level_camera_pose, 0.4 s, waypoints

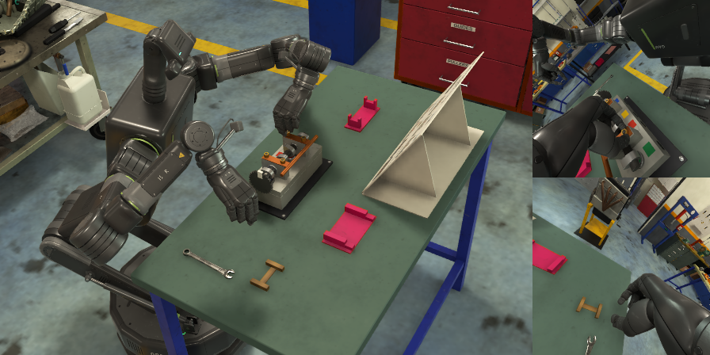R -128 1068 1063, 0 100 0, 73 0 -68, 10, tips 15 29 125, 15 65 126, 6 44 74, -10 40 66, -21 39 59. L -23 1129 1454, -1 100 0, 70 1 71, 1, tips 14 -35 123, 16 -57 125, 6 -45 63, -10 -42 56, -22 -42 51. Camera 2119, -5 67 74, 100 7 0
R468767516500600500573500432010t500500500i500500500m500500500r500500500l500500500 L494782614499600500570501571001t500500500i500500500m500500500r500500500l500500500

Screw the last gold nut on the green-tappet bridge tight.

Rt500499500l501500499 L494782614500600500547500588001t500501500i500499500r500501500
